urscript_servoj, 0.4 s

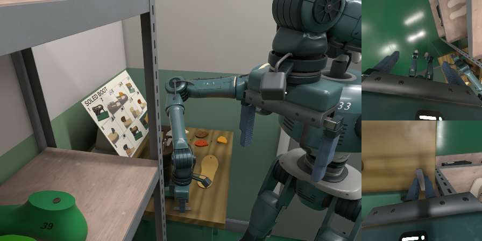R joints 83 57 -114 110 -105 64 102, 393 -269 12, 0 0 -100, 70 71 0, 15. L joints 138 3 -135 40 -31 105 -154, 531 115 498, 0 0 -100, 0 -100 0, 110. Torso joints 395. Base. Camera 867 277 730, -58 -68 -45, -75 66 -1
servoj([1.4465, 1.0001, -1.9899, 1.9141, -1.8345, 1.1093, 1.7738]) # right
rq_move(220) # right
servoj([2.4002, 0.0476, -2.3578, 0.7045, -0.5477, 1.8402, -2.6902]) # left
rq_move(0) # left
set_torso([0.395])
set_base([0.000, 0.000, 0.0000])

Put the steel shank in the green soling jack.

servoj([1.4613, 1.0099, -1.9824, 1.9293, -1.8241, 1.1271, 1.7723]) # right
rq_move(255) # right
servoj([2.4012, 0.0485, -2.3577, 0.7069, -0.5476, 1.8392, -2.6896]) # left
set_base([0.000, 0.000, 0.0002])
